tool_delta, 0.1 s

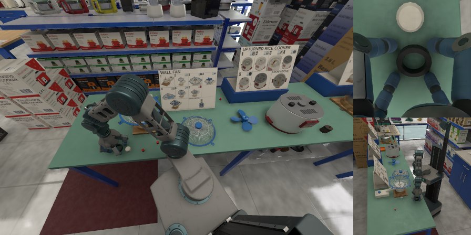R -361 673 313, 0 100 0, -84 0 -54, 68, tips 0 -43 157, 43 0 157, 0 43 157, -43 0 157. Base. Head -28 51. Camera 1550, 0 78 63, 100 0 0

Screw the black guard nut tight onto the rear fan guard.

R500500504500500500501i500500500m500500500r499500500 B500500500 E501500
